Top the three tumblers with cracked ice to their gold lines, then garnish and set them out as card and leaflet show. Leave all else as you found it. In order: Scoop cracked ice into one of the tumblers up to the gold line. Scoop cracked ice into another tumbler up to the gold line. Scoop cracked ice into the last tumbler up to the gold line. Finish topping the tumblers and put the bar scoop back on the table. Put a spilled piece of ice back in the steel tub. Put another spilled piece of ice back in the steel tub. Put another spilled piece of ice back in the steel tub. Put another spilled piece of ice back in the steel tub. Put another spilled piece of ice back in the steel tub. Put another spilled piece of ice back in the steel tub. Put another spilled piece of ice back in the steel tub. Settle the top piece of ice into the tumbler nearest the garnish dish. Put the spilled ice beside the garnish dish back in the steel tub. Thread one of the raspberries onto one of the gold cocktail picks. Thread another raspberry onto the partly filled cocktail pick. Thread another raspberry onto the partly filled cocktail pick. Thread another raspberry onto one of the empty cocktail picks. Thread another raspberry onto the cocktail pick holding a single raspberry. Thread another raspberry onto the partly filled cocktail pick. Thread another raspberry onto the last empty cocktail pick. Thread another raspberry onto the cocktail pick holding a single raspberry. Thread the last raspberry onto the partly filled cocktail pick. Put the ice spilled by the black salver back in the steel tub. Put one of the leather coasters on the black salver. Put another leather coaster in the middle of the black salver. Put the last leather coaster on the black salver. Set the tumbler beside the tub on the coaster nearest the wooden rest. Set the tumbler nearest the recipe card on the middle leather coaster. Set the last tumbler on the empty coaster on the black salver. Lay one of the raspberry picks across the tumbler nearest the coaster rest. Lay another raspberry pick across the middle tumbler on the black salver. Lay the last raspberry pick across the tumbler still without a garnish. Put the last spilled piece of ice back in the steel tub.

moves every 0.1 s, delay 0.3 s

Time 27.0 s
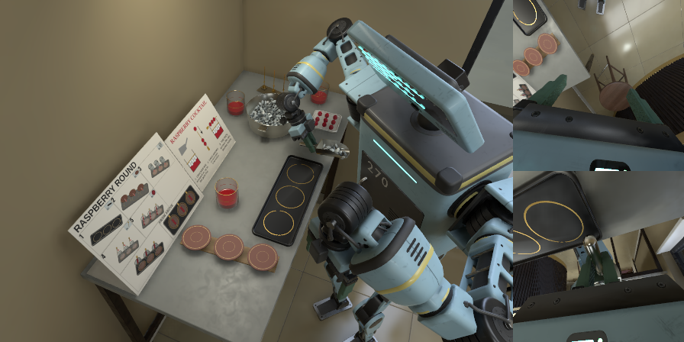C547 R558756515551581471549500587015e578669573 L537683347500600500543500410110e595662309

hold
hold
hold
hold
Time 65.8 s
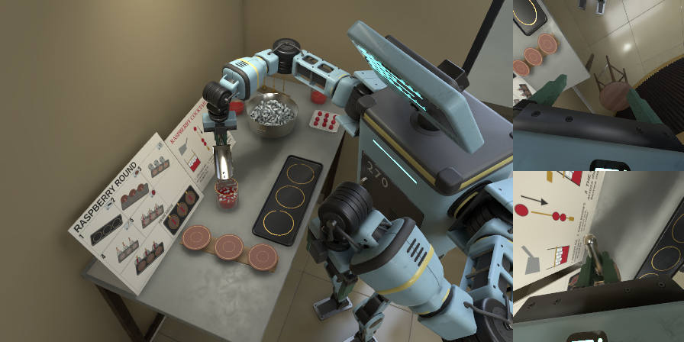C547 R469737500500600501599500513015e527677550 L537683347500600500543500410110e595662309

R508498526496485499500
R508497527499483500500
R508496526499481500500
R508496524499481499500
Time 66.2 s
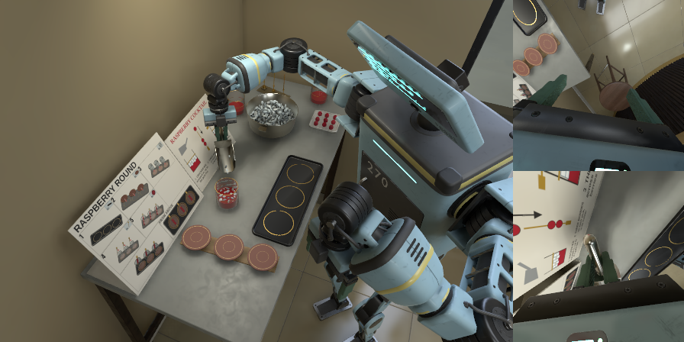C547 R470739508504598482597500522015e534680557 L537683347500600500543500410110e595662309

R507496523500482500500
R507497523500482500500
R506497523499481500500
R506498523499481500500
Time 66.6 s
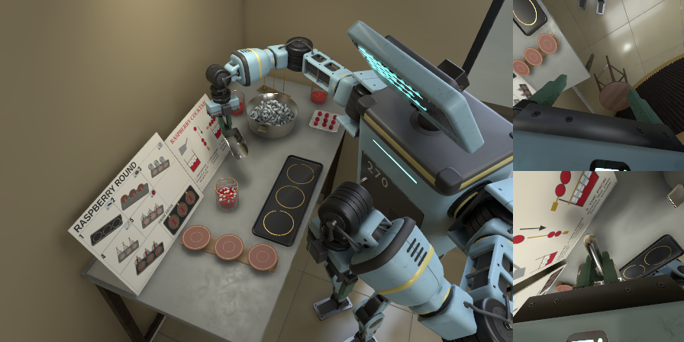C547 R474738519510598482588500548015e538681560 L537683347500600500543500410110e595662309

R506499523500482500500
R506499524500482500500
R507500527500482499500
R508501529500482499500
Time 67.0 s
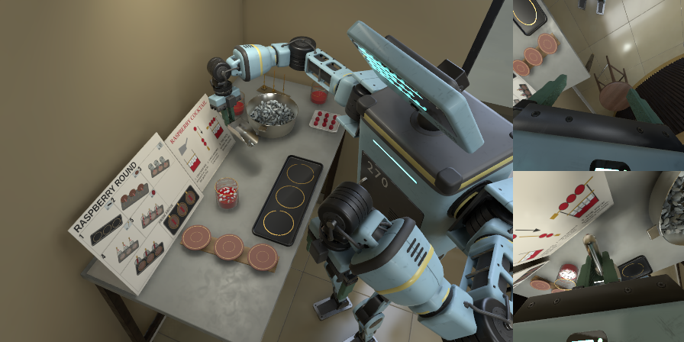C547 R476736530514598485570501571015e541681562 L537683347500600500543500410110e595662309

R508502531500481500500
R509503534499481500500
R512503537499482500500
R513502539500484502500e517507508 Le500500500
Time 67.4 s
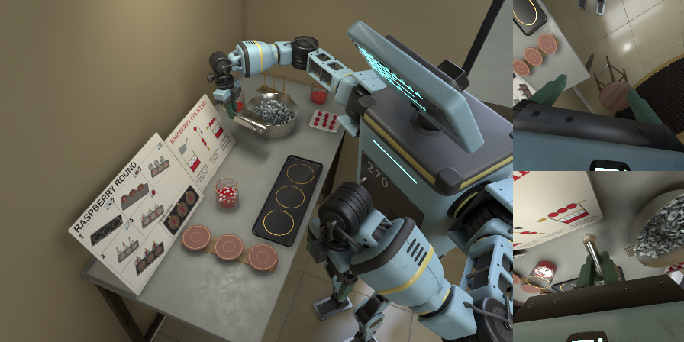C547 R479736541519598490548500588015e544681563 L537683347500600500543500410110e595662309

R515499538501486504500
R515493532502491509500
R514487526503496514500
R513482522503499517500
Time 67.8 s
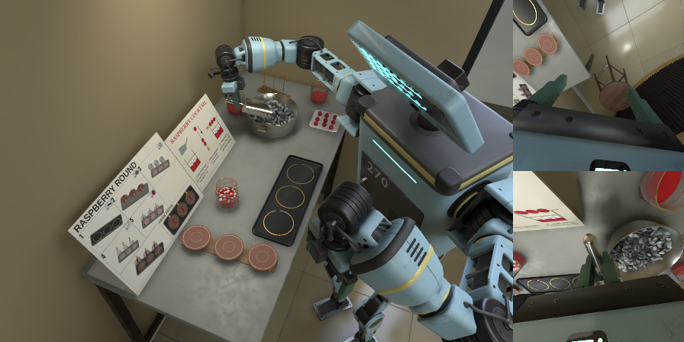C547 R484738558520598495522501598015e550683566 L537683347500600500543500410110e595662309

R513481521502500518500
R512481520502500518500
R511482519502500517500e536515502
R509485515501500513500e527513500
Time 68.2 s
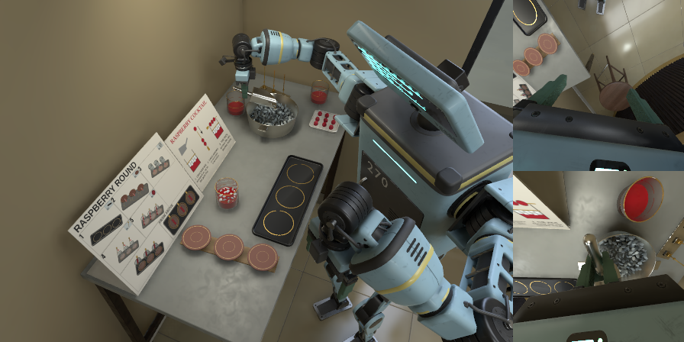C547 R491732570501600500513500599015e566687571 L537683347500600500543500410110e595662309

R506490510501500509500e518509499
R503495505
hold
hold
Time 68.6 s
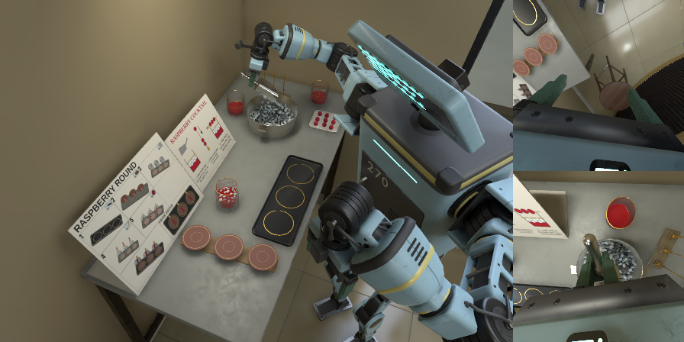C547 R496724579476597503513500599015e582693573 L537683347500600500543500410110e595662309

hold
hold
hold
R495507500500500502500
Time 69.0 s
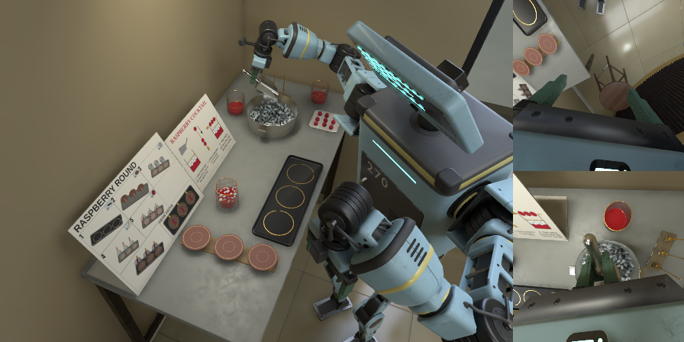C547 R496723580473596504513500599015e584694572 L537683347500600500543500410110e595662309

R489516501500500503500
R484526502501500505500
R481532502501500507500e500511498
R486529501501501506500
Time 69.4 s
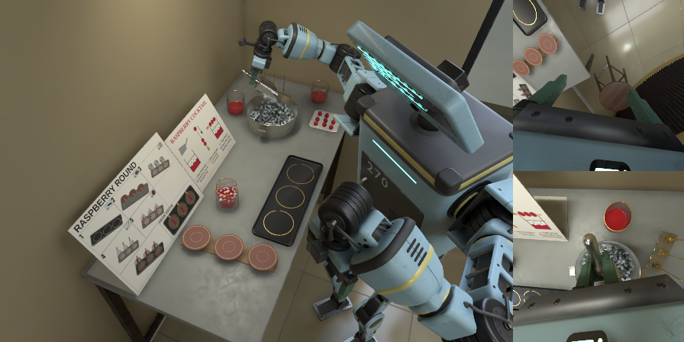C547 R496724580472596504513500599015e584694572 L537683347500600500543500410110e595662309

R492522500501501505500
R499515500500500505500
R504511500500500505500
R505510499501500504500
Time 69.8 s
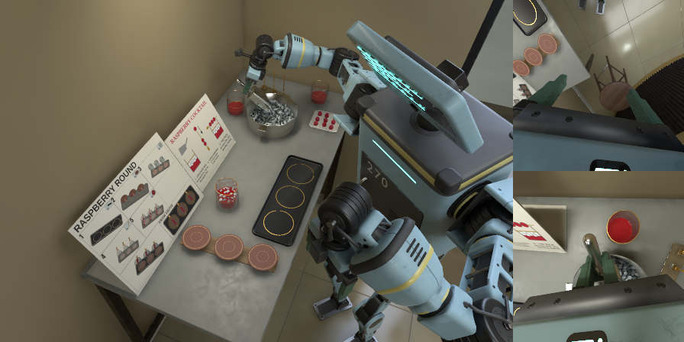C547 R489737581464593505513500599015e584697572 L537683347500600500543500410110e595662309

R504510499501500503500
R504510499500500503500e510509497
R504509499
R504508499500500500500
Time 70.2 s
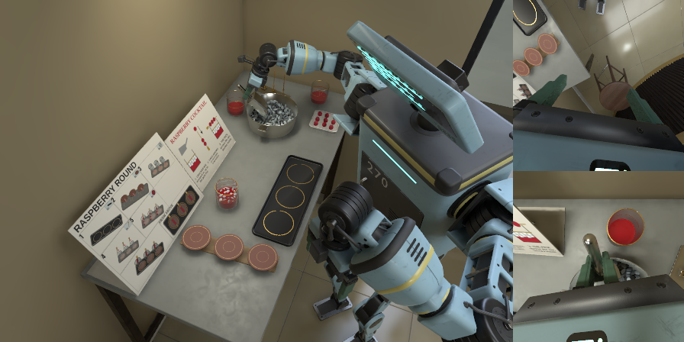C547 R489742581458590506513500599015e588700571 L537683347500600500543500410110e595662309

R503508500500500498500
R503508500500500497500
R503508500500500497500
R503508500499500497500
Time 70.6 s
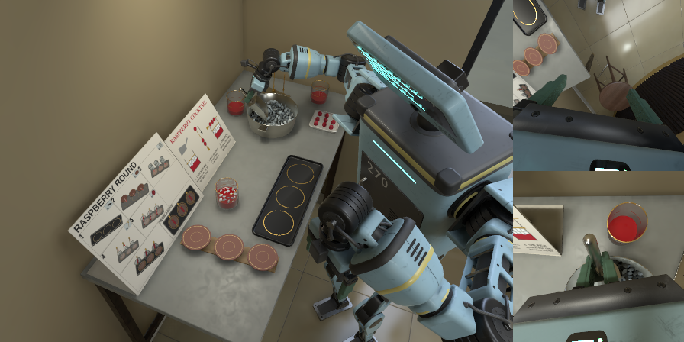C547 R491747580455589506513500599015e592702570 L537683347500600500543500410110e595662309

R503507500499500497500
R502507500500500497500
R502508499500500497500
R503508499499500497500e497501500
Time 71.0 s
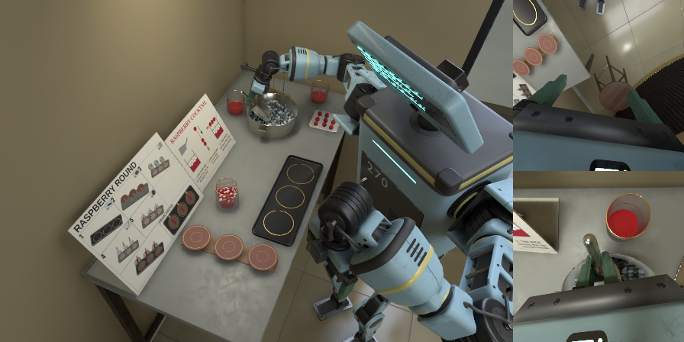C547 R492750580459591506513500599015e591701571 L537683347500600500543500410110e595662309

R504508500499500497500e498501500
R505508500499500495500e496501500
R507509500499500493500
R507509499499500491500
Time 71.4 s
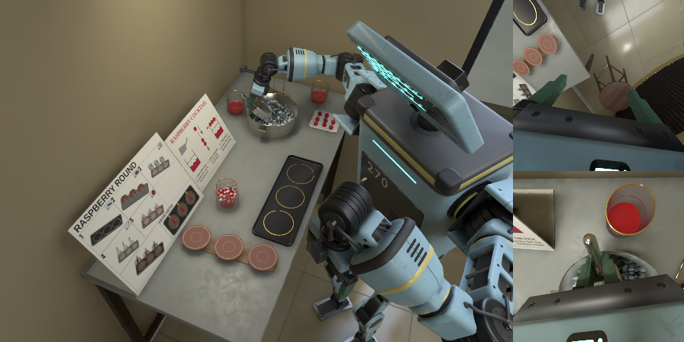C547 R493753580464593505513500599015e589701571 L537683347500600500543500410110e595662309

R507509499499500491500
R508508499499500492500
R509507499499500493500
R509506499500500495500
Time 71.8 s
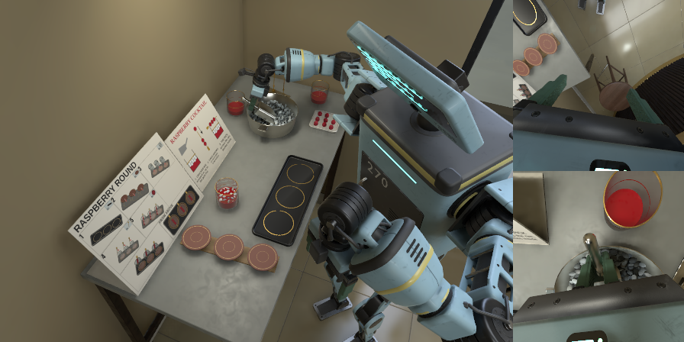C547 R496757580475597503513500599015e586700571 L537683347500600500543500410110e595662309

R509505499500500496500
R509505499499500496500
R509505499499500496500
R508505499500500496500
